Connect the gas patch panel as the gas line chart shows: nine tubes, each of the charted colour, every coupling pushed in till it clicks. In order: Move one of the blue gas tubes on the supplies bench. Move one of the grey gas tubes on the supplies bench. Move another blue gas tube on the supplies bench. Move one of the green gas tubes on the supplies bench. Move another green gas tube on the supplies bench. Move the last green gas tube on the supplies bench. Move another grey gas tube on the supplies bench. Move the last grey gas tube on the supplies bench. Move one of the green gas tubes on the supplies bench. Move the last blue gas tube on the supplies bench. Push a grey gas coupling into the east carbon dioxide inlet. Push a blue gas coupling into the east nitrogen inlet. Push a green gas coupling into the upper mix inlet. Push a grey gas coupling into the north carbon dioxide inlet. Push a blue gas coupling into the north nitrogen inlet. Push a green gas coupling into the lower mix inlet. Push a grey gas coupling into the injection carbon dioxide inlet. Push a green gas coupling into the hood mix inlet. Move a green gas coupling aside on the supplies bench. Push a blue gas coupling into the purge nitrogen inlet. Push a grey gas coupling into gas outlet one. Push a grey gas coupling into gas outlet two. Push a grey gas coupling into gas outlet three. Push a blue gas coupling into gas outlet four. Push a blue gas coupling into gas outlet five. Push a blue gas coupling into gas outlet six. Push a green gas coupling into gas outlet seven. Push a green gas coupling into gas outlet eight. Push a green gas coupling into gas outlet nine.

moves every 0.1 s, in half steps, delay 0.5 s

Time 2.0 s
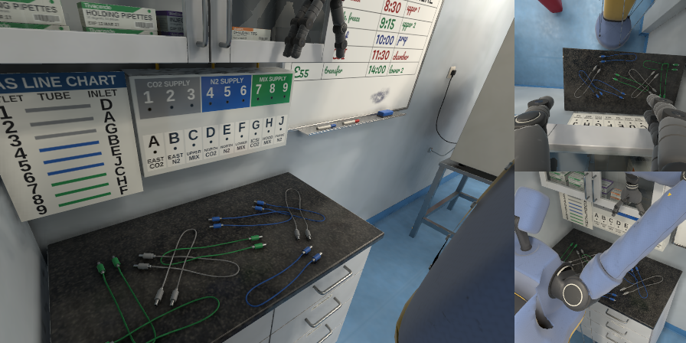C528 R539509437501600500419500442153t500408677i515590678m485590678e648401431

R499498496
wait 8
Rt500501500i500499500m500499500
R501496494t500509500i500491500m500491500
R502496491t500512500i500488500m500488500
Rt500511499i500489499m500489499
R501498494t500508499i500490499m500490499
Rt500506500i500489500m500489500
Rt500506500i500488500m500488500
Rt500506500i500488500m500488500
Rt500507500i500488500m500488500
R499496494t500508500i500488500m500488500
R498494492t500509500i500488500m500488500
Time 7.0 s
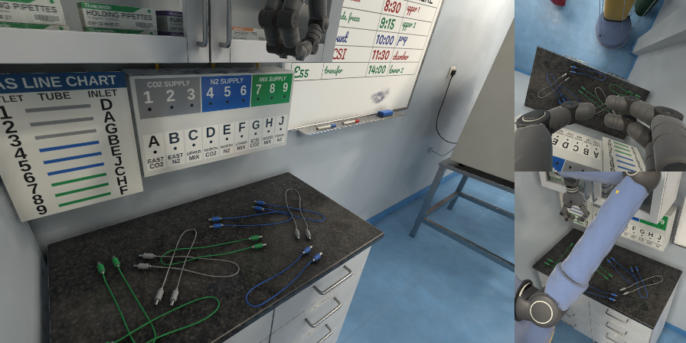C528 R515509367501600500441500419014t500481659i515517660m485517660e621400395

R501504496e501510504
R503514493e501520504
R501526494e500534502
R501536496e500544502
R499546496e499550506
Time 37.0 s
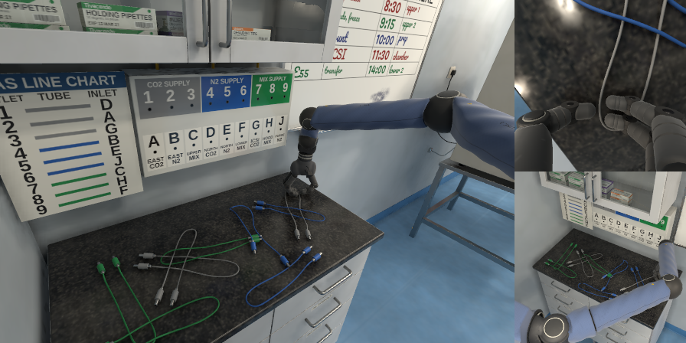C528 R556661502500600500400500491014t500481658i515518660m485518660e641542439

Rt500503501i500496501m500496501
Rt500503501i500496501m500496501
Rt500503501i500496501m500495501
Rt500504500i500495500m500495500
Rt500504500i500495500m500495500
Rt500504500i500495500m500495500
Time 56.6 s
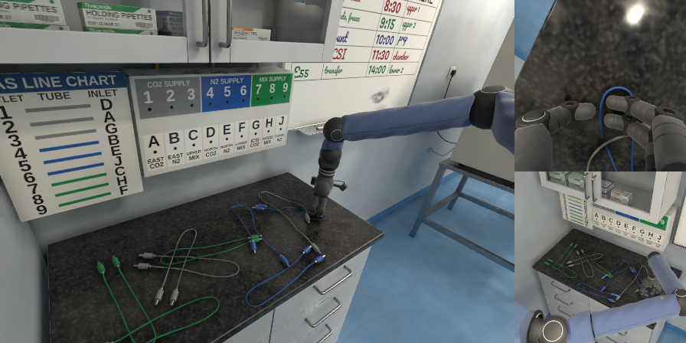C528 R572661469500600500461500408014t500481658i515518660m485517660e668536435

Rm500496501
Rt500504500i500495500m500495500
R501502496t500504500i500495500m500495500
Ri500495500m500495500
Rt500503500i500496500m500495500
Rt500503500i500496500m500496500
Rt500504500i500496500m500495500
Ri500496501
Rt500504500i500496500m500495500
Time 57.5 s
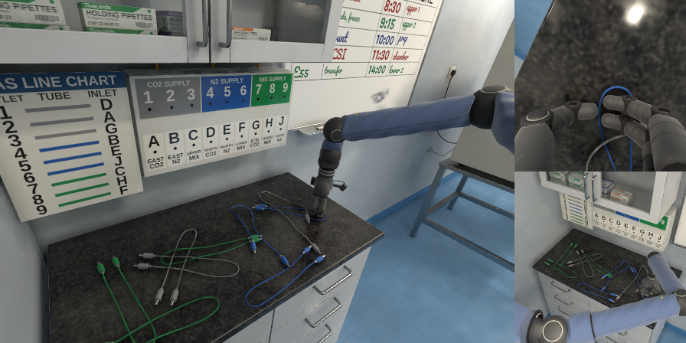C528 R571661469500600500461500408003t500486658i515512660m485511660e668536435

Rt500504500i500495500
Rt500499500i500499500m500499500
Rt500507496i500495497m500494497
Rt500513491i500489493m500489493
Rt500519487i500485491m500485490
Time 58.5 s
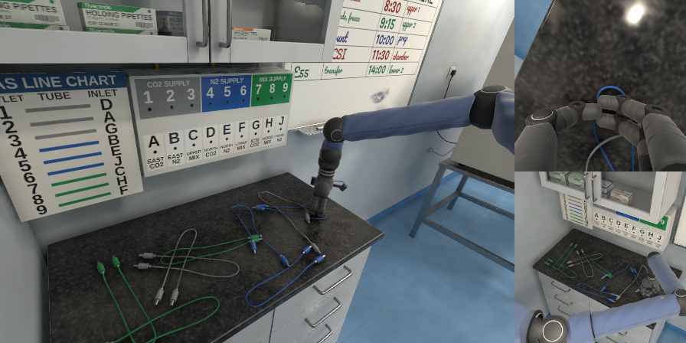C528 R571661469500600500461500408000t500491658i515505659m485505660e668536435

R467430488504502507500m500485490
R443416483507504513500
R422404477508506517500m500485490e496478499
R409404474510506518500t500518487e488474500
R405406473510506520500e484472499
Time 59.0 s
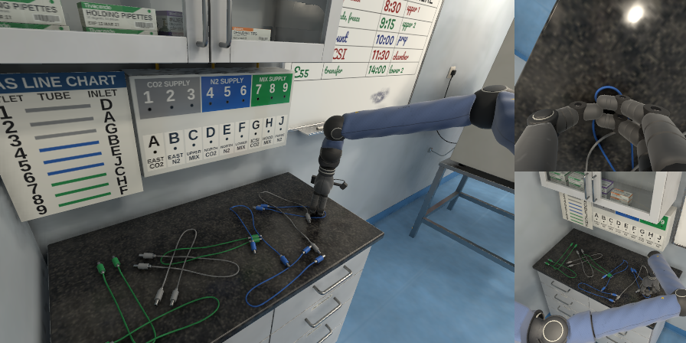C528 R571657468500600500461500408000t500492658i515504660m485504660e669535435

R413404475511506524500i500486491e497480496
R424398477512504526500e509484494
R443400481513502524500m500484490
R458410484511502522500
R473424489510502518500
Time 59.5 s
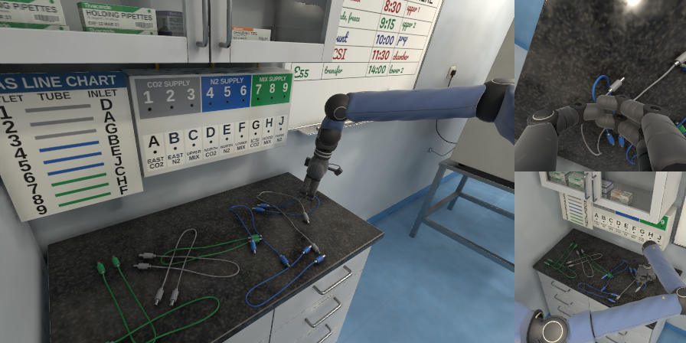C528 R552635464486599508457501410000t500492659i515504660m485504660e668528434

R482436491507502515500i500485490
R484440493507502513500
R486442493507502513500e521496494
R488442492507500513500e523498493
R490440492507500513500e525500493
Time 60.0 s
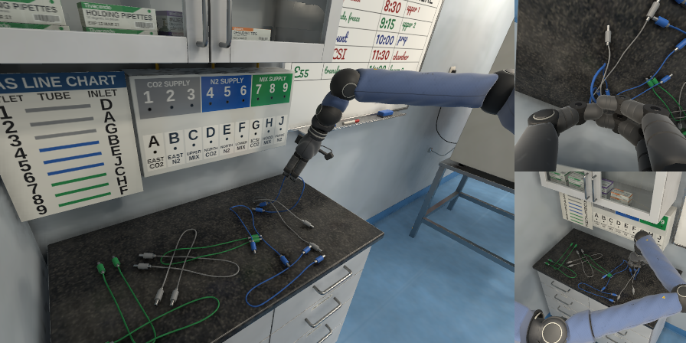C528 R536611459467593518454500411000t500493659i515504660m485504660e672525433

R494444493507500513500e523504493
R495444495507502513500
R495444495506502511500
R494444493508500511500
R497444495508500511500
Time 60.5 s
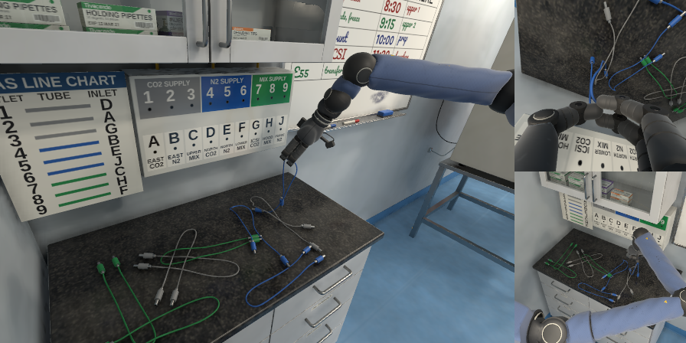C528 R531596458457587523452500412000t500492659i515504660m485503660e677523431

R499446494506500511500
R497440495507500513500
R497438495507500513500e525500491
R499438496507502513500
R501442496507502513500
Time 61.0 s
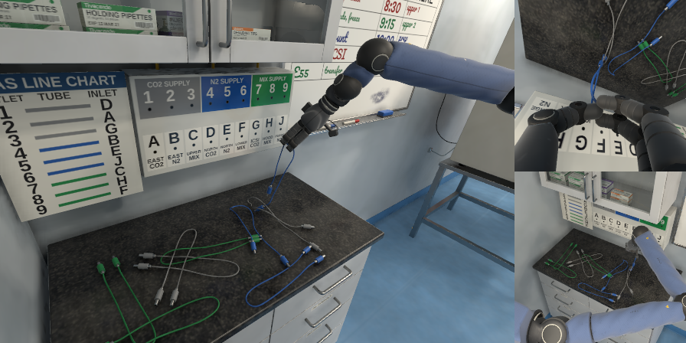C528 R530582457448581529452501412000t500492659i515504660m485503660e682524430

R501464496
R501486496
hold
hold
hold
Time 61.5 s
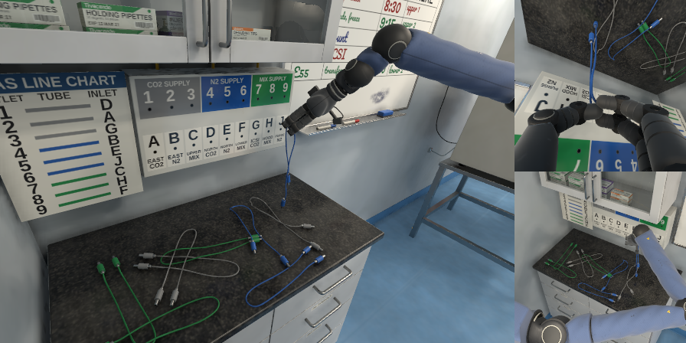C528 R529567457440573534451500413000t500492659i515504660m485503660e687523428

hold
R501494494
hold
hold
hold
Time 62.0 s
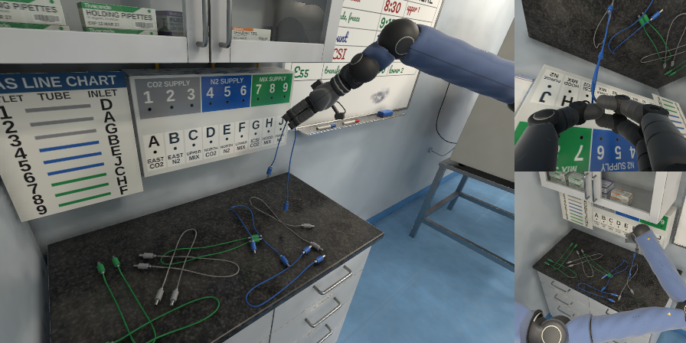C528 R529564457439571535451500413000t500492659i515504660m485503660e687524428

hold
hold
hold
hold
hold
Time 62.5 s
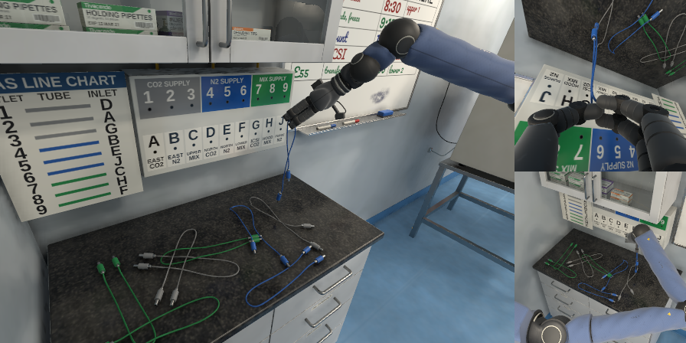C528 R529564457439571535451500413000t500492659i515504660m485503660e687524428

hold
hold
hold
hold
hold
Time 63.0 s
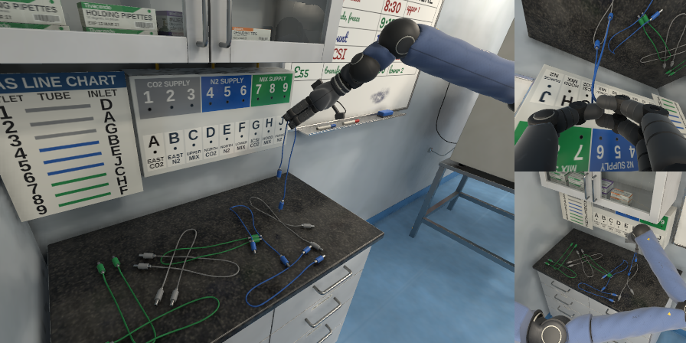C528 R529564457439571535451500413000t500492659i515504660m485503660e687524428

hold
hold
hold
hold
hold
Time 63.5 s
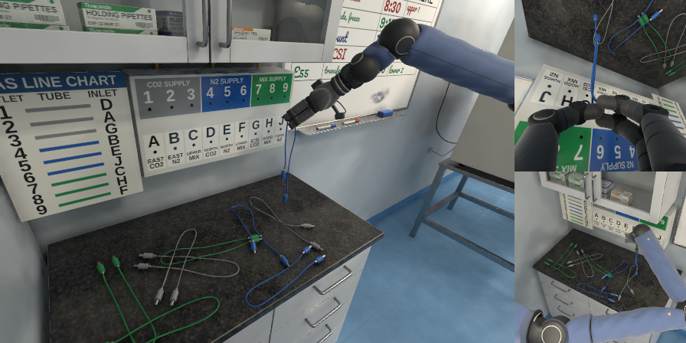C528 R529564457439571535451500413000t500492659i515504660m485503660e687524428

hold
hold
hold
hold
hold
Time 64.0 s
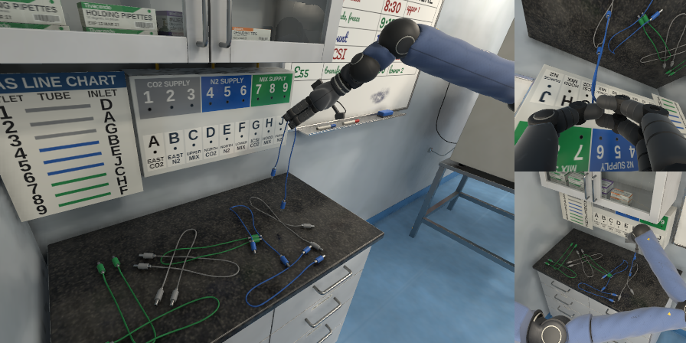C528 R529564457439571535451500413000t500492659i515504660m485503660e687524428

hold
hold
hold
hold
hold
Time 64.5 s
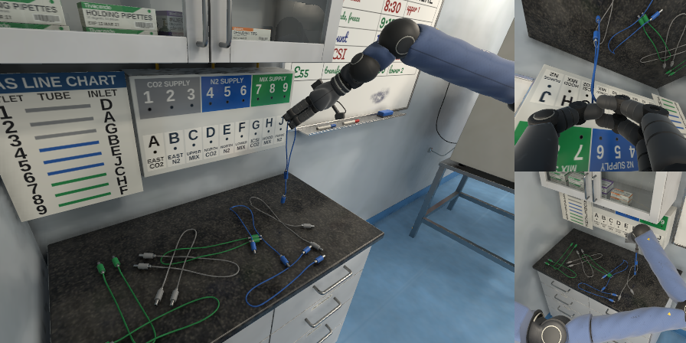C528 R529564457439571535451500413000t500492659i515504660m485503660e687524428

hold
hold
hold
hold
hold
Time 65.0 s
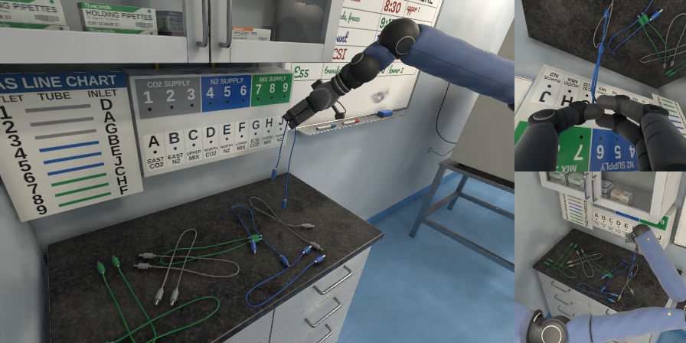C528 R529564457439571535451500413000t500492659i515504660m485503660e687524428

hold
hold
hold
hold
hold
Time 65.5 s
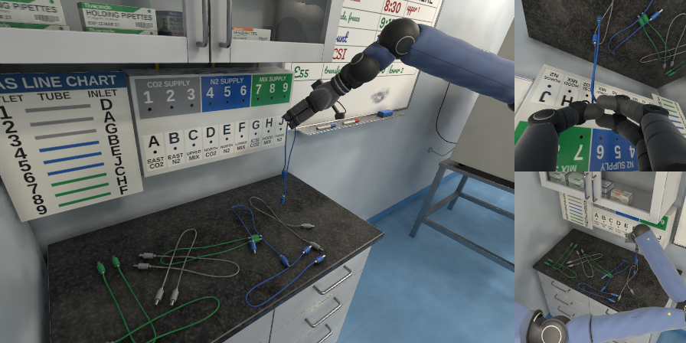C528 R529564457439571535451500413000t500492659i515504660m485503660e687524428

hold
hold
hold
hold
hold
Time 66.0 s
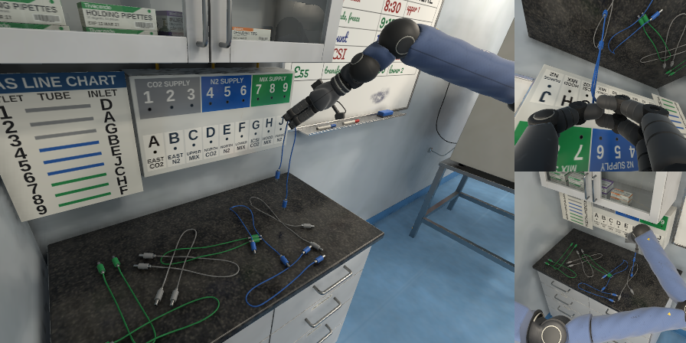C528 R529564457439571535451500413000t500492659i515504660m485503660e687524428

hold
hold
hold
hold
hold
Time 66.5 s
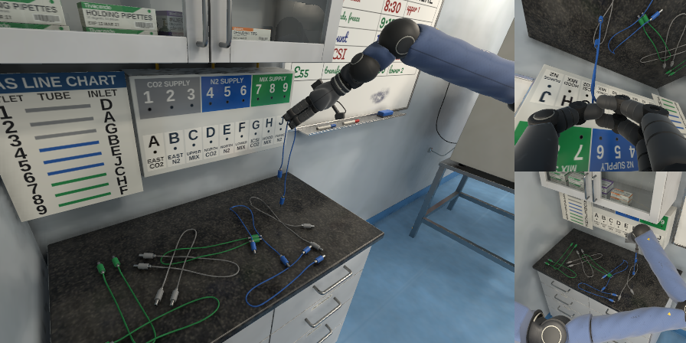C528 R529564457439571535451500413000t500492659i515504660m485503660e687524428

hold
hold
hold
hold
hold
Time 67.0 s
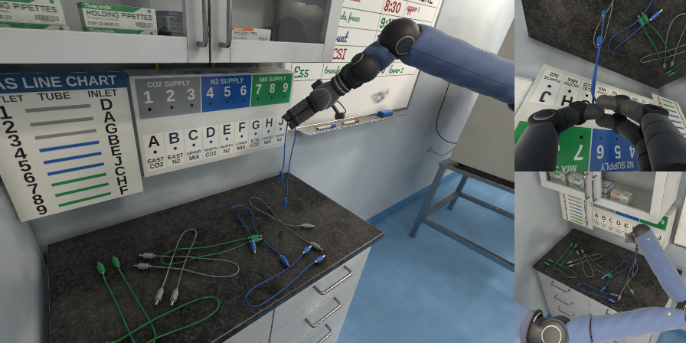C528 R529564457439571535451500413000t500492659i515504660m485503660e687524428

hold
hold
hold
hold
hold
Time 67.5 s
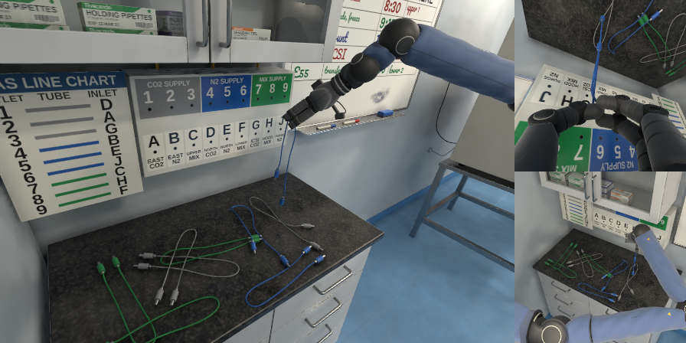C528 R529564457439571535451500413000t500492659i515504660m485503660e687524428

hold
hold
hold
hold
hold
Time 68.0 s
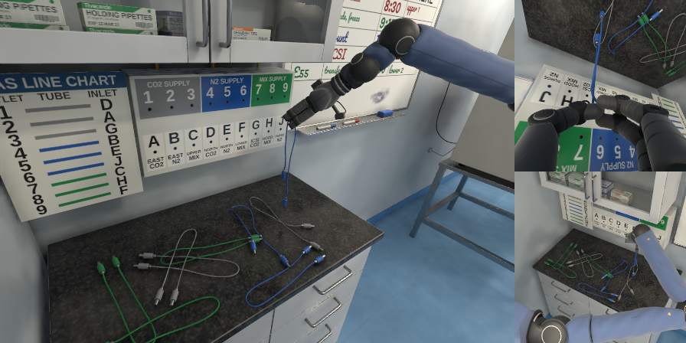C528 R529564457439571535451500413000t500492659i515504660m485503660e687524428

hold
hold
hold
hold
hold
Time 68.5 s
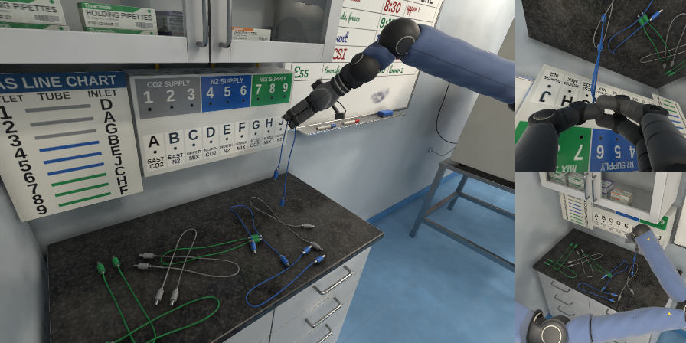C528 R529564457439571535451500413000t500492659i515504660m485503660e687524428

hold
hold
hold
hold
hold
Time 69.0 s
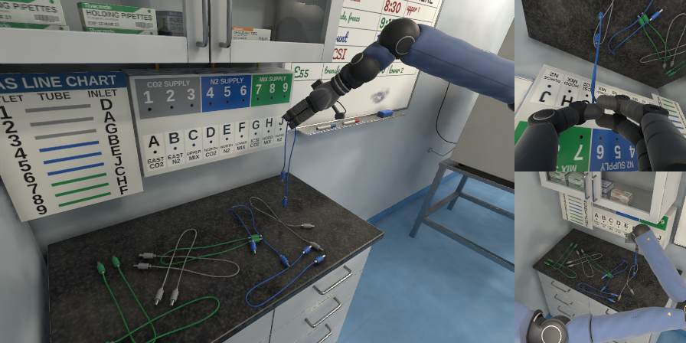C528 R529564457439571535451500413000t500492659i515504660m485503660e687524428

hold
hold
hold
hold
hold
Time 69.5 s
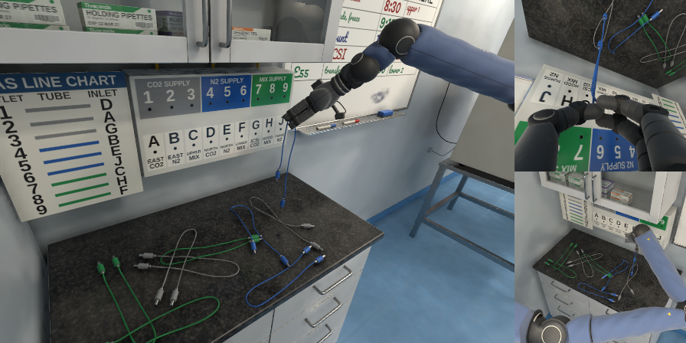C528 R529564457439571535451500413000t500492659i515504660m485503660e687524428

hold
hold
hold
hold
hold
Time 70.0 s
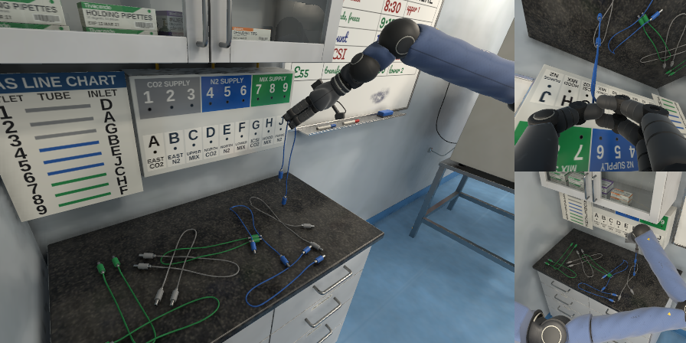C528 R529564457439571535451500413000t500492659i515504660m485503660e687524428

hold
hold
hold
hold
hold
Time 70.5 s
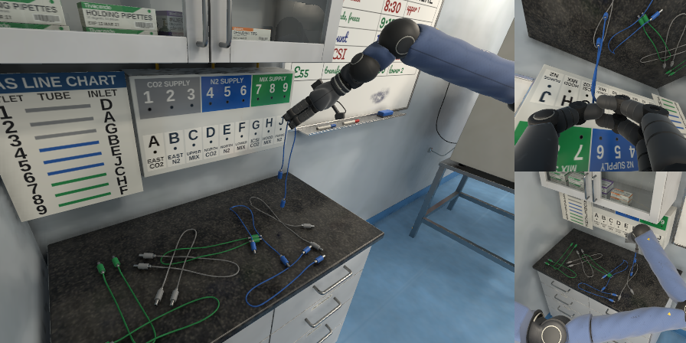C528 R529564457439571535451500413000t500492659i515504660m485503660e687524428

hold
hold
hold
hold
hold
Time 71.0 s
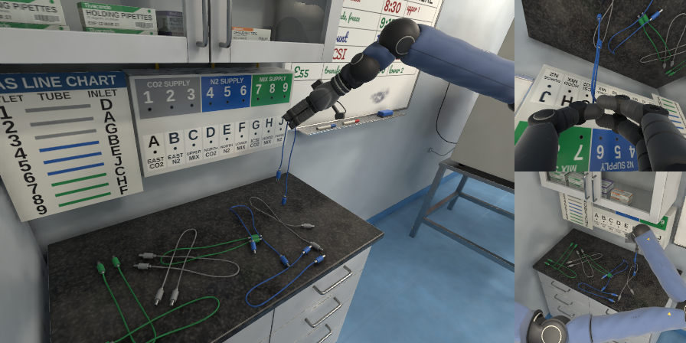C528 R529564457439571535451500413000t500492659i515504660m485503660e687524428

hold
hold
hold
hold
hold
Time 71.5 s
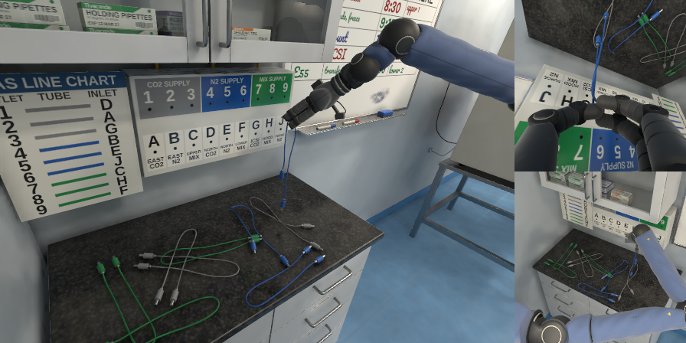C528 R529564457439571535451500413000t500492659i515504660m485503660e687524428

hold
hold
R505496497502498500500
R514498497502494500500
R525496495500490500500
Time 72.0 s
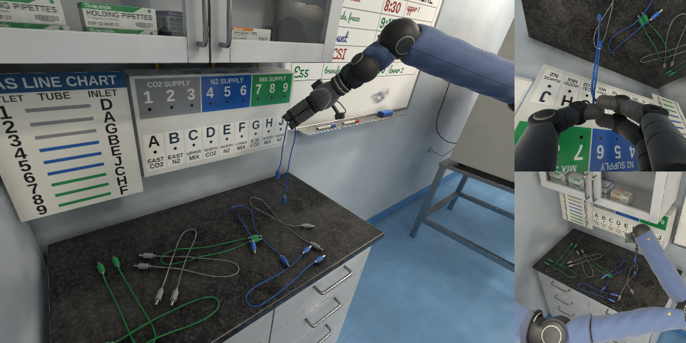C528 R529564457439571535451500413000t500492659i515504660m485503660e687524428

R535496493500488500500
R547496492500484500500
R557498490500480500500
R569496490500474500500
R582496489500470500500
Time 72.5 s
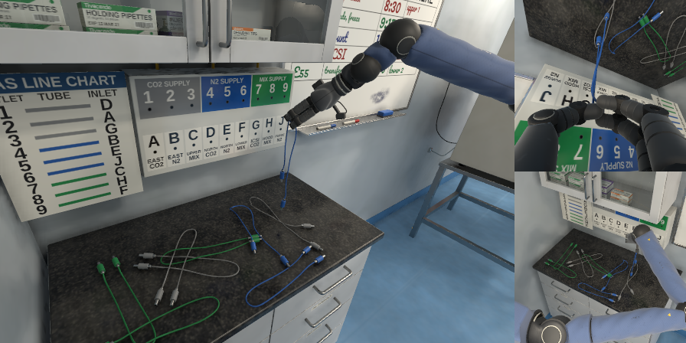C528 R531564457438571533453501412000t500492659i515504660m485503660e691526427

R594496489500466500500
R603498487500462500500
R614496487500458500500
R620498486498456498500
R615498484498456498500
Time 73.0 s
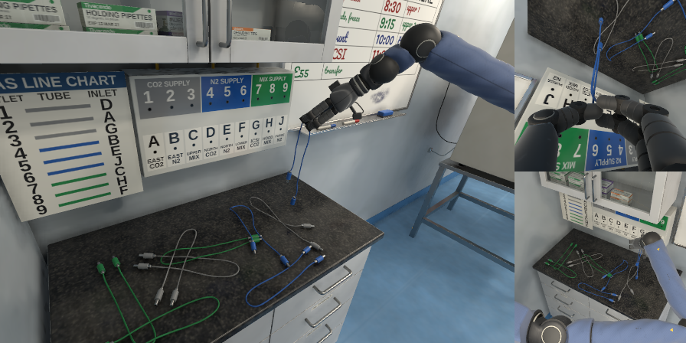C528 R545564455433571522470501405000t500492659i515504660m485503660e707538422

R601496485500460498500e524534479
R567496490500474498500
R533496493500486498500
R517500494499492496500
R515498495500494498500
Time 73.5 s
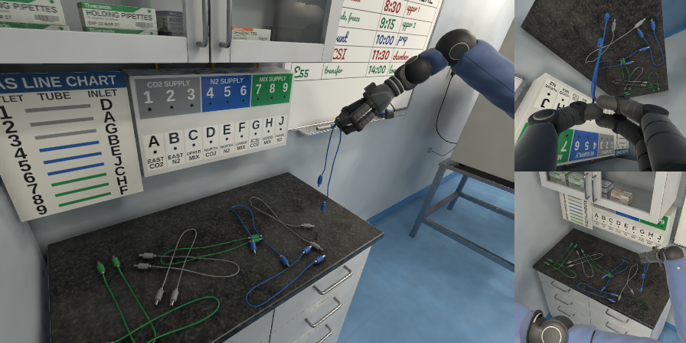C528 R574564453429570497505501400000t500493659i515504660m485503660e723553412

R515498495500494498500
R515498495500494498500
R515498495500494500500
R515498495500494500500e511494492
R515500495500494498500e511486492
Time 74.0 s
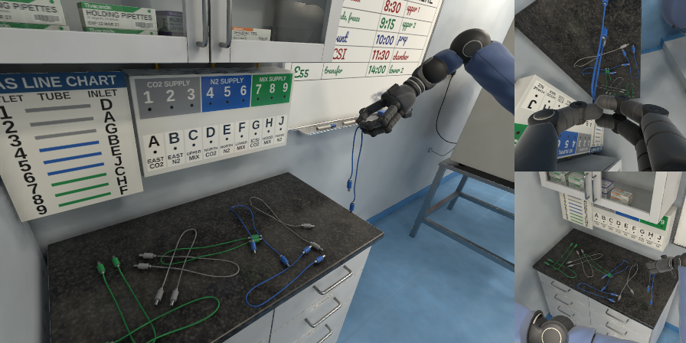C528 R587564451431571485522501402000t500493659i515504660m485503660e725557410

R515500495500494498500e510484490
R517500494500494500500e515488493
R518500496500494500500e514486491
R519504494500494500500e514492489
R519502494502492500500e512488489
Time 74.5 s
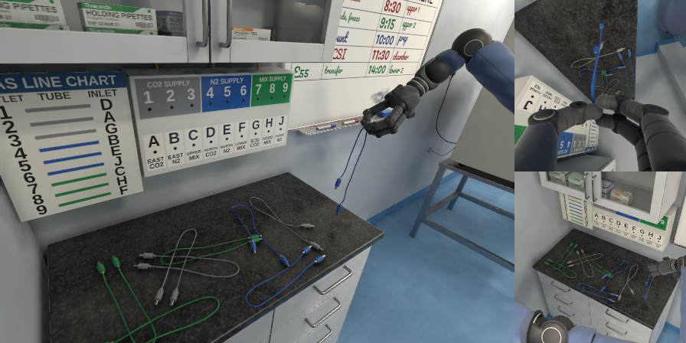C528 R591564451432571481527500404000t500493659i515504660m485503660e727555409

R519502494500492500500e510486488
R517502494500492500500e510484490
R520504496500494500500e512488489
R525510495500492500500e512488487
R531520494500488500500e515484485
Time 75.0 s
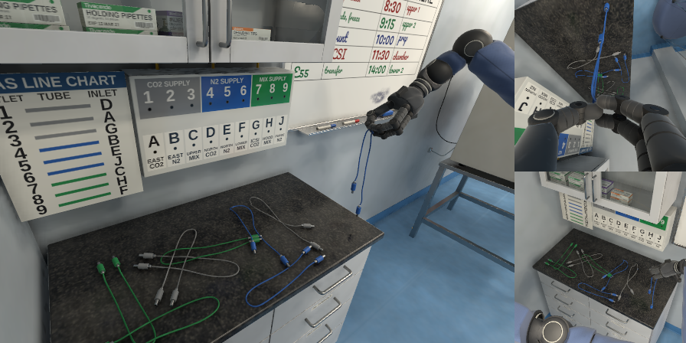C528 R596566450433571477532500405000t500493659i515504660m485503660e730552407

R527530492502488500500e517480482
R521536494502492498500e517482484
R504542499501496496500e507486494
R487556505503500493500
R469570517504500489500
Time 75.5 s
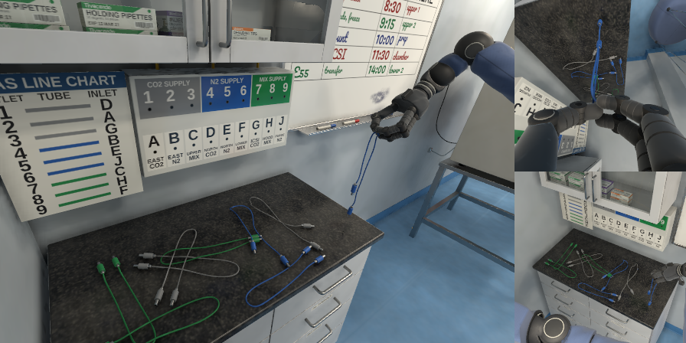C528 R602569450435570472540500408000t500493659i515504660m485503660e733548404

R455576530506500489500t500518486
R437578543508502488500
R425576554507502486500
R419576562509502484500
R420578566511502483500
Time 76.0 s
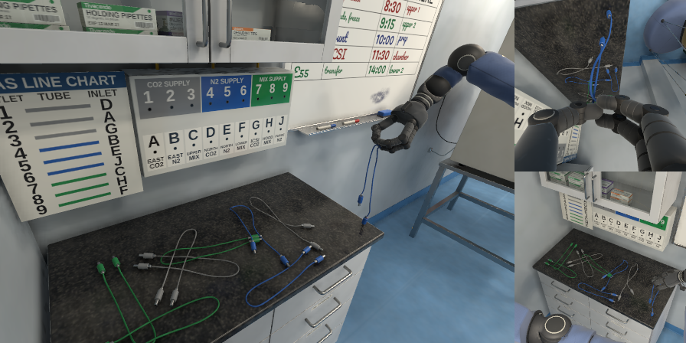C528 R603581451439573470543500410000t500493659i515504660m485503660e733546404

R428582568517504482500
R438588566520504479500e412520551
R450594565525504474500e415514544
R458598566529504472500
R459600568531506471500
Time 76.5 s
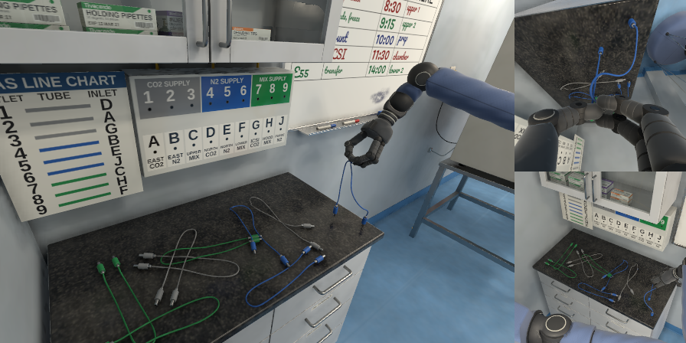C528 R585603464448581474544500410000t500493659i515504660m485503660e712550420

R457598568529506472500
R449590572525506474500
R442584573524506477500e386522532
R448574564520506479500e393506526
R459560549517504484500
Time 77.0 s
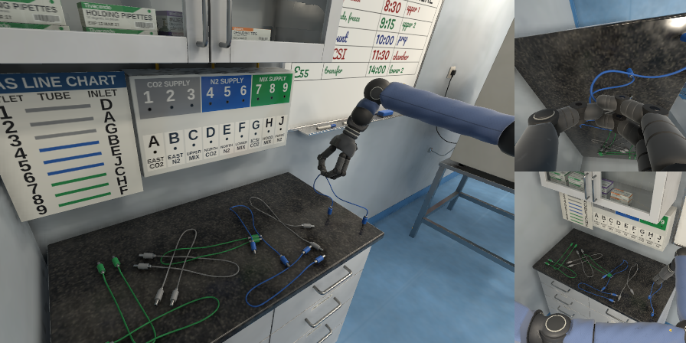C528 R571629482465593491543507410000t500493659i515503660m485503660e688556430

R474544532514504489500t500513489i500490492m500490492
R484534520511504492500t500501495i500502497m500502497
R492518510t500490499i500512500m500512500
Rt500488501i500514501m500514501
Rt500486503i500516503m500516503
